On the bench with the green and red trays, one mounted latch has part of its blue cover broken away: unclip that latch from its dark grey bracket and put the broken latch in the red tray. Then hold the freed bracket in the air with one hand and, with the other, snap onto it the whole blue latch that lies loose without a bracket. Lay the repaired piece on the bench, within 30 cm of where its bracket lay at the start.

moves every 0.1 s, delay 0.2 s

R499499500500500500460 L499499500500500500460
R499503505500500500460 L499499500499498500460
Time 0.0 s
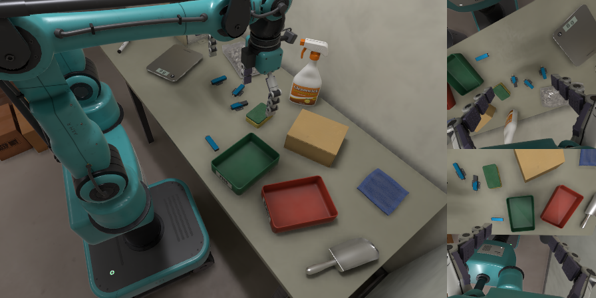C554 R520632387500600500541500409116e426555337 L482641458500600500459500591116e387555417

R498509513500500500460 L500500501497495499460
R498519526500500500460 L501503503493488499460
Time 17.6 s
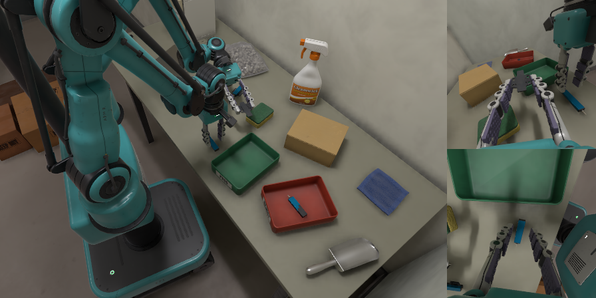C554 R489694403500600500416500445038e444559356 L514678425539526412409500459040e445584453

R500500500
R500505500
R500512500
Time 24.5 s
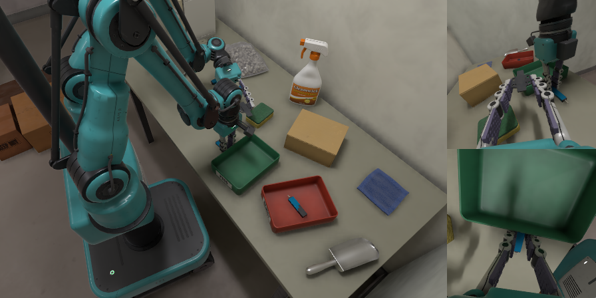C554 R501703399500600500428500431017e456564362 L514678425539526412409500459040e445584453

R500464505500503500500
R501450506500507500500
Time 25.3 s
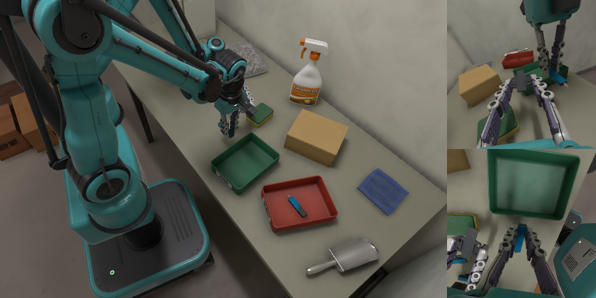C554 R503680402499600500418499443017e440557349 L514678425539526412409500459040e445584453

R506475503500509500500
hold
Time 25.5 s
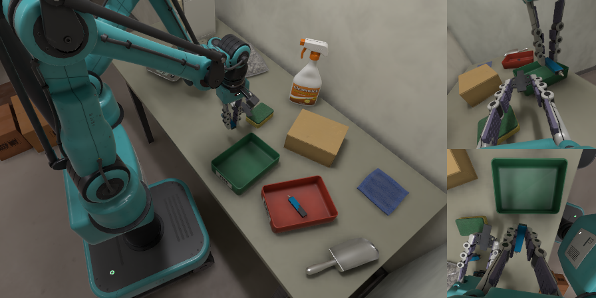C554 R505671404500600499413499451017e436556346 L514678425539526412409500459040e445584453

R501494500
hold
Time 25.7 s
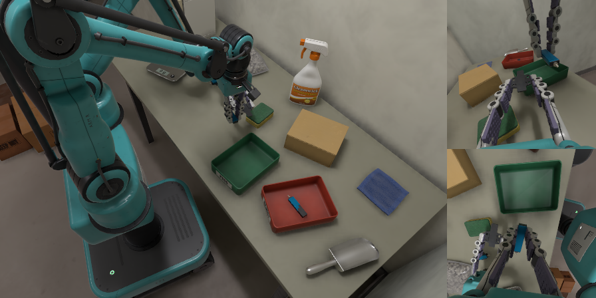C554 R506666404500600499410500457017e435556345 L514678425539526412409500459040e445584453

hold
hold
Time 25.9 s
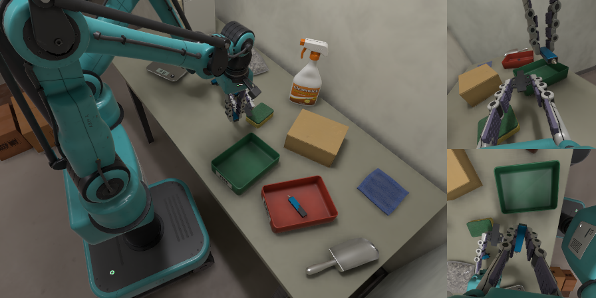C554 R506665404500600499409499458017e435555345 L514678425539526412409500459040e445584453

R505499506500500501500
R512500513499500503500
R523501523498500506500
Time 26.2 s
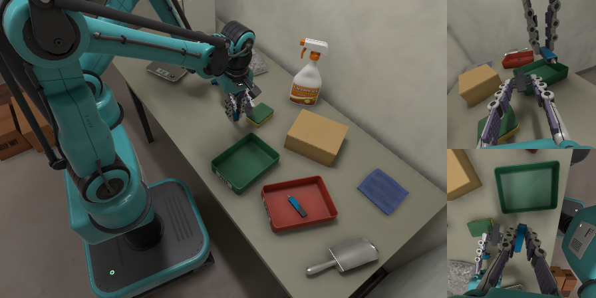C554 R506665405500600499409499458017e435555345 L514678425539526412409500459040e445584453

R530503530497500508500
R530508530496500509500
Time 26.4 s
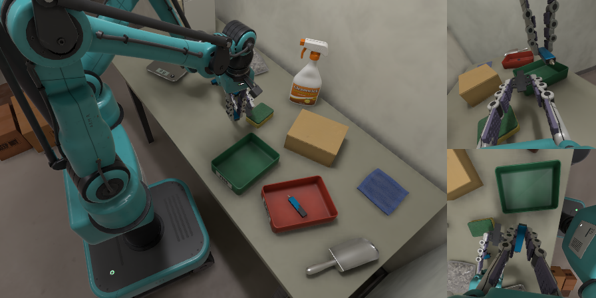C554 R507665406499600499409499458017e437556346 L514678425539526412409500459040e445584453

R526513525496500509500
R517514517497500507500
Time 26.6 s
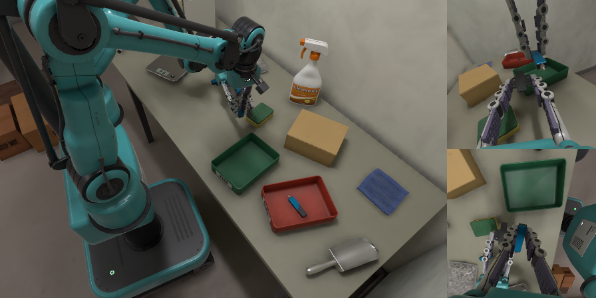C554 R512665410495600497409494459017e442557351 L514678425539526412409500459040e445584453

R509513509
R505508504500500502500
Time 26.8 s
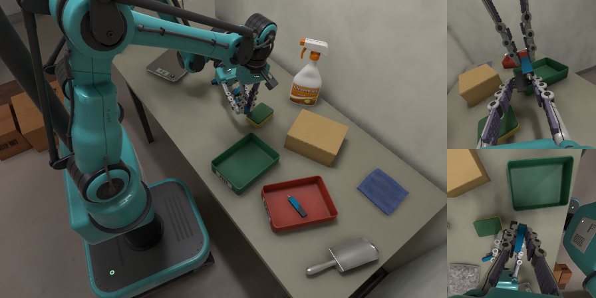C554 R516667415490599495410489459017e450560357 L514678425539526412409500459040e445584453

R503504502
R503501501501500498500
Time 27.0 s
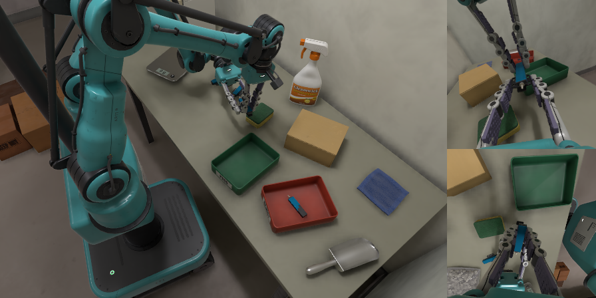C554 R518670417486599493410485459017e454563360 L514678425539526412409500459040e445584453

R502500500503500494500
R500501499505500489500
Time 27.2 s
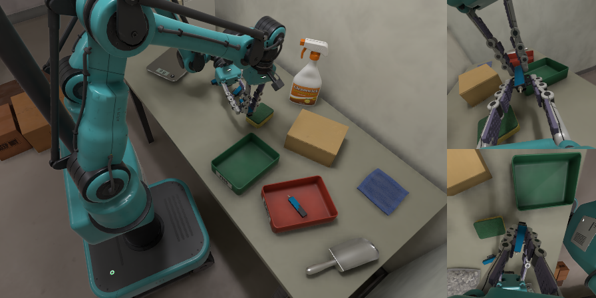C554 R519671418486599494410485459017e455563361 L514678425539526412409500459040e444584453

R498501498506500486500
R497504498505500488500
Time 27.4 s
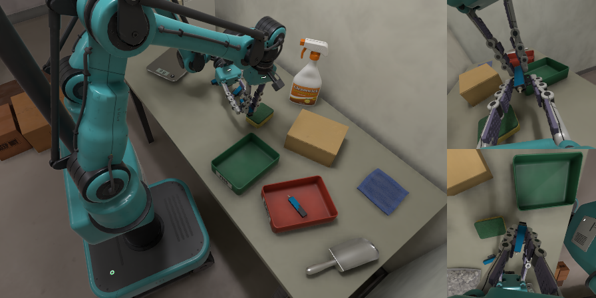C554 R519671418487599494410486459017e455563361 L515678426540526412409500459040e445584453

R497506499
R498510499
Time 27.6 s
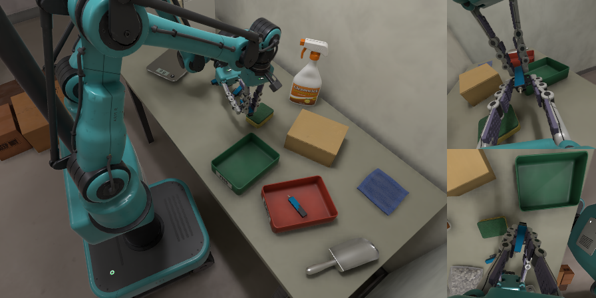C554 R519672417493600497409493458017e452561359 L515679426540526412409500459040e445584453

R499513499
R499512499
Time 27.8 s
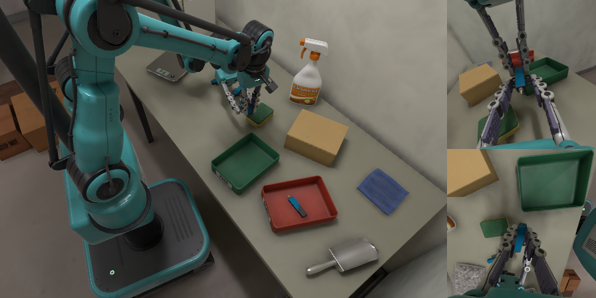C554 R518672417499600500409499458017e449560357 L514679426539526412409500459040e445584453

R499509499
R499499500
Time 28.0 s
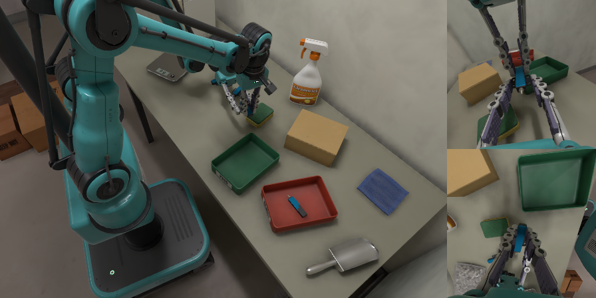C554 R518673417499600501409500458017e449560357 L514679426539527412409500459040e445584453

R499490500
R499489500
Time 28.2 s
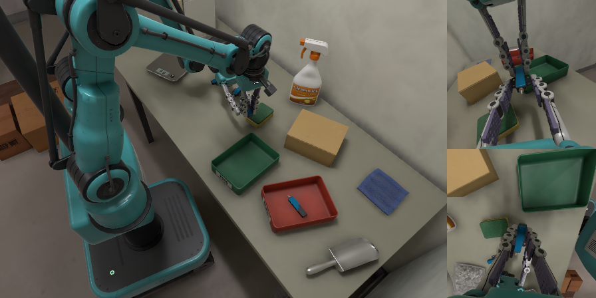C554 R518674417499600501409500458017e449560357 L514680426539529413409500459040e445584453

hold
hold
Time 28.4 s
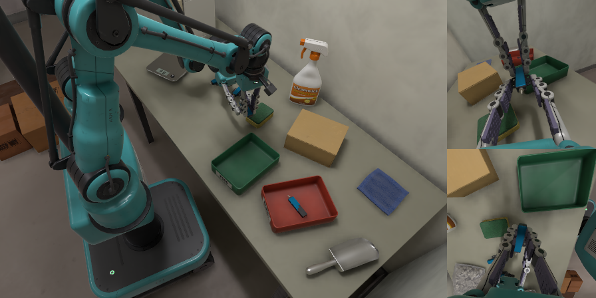C554 R518673417500600500409500458017e449560357 L514679426539528412409500459040e444584453

hold
hold
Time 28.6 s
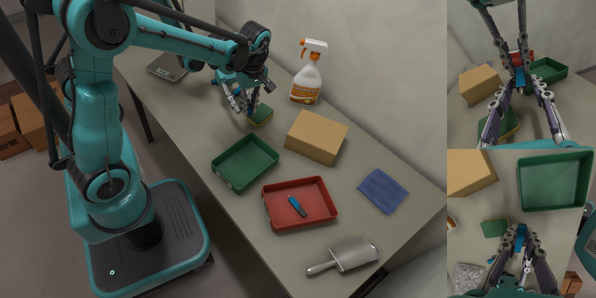C554 R518672417500600499409500458017e449560357 L514678426539527412409500459040e444584453

L499500499500500500518
hold
hold
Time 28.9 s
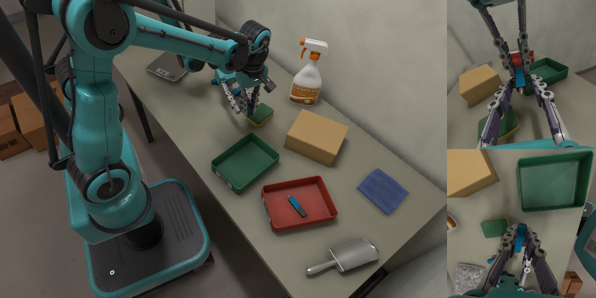C554 R518672417500600499409500458017e448560357 L514678426539526412409500459040e444584453

hold
hold
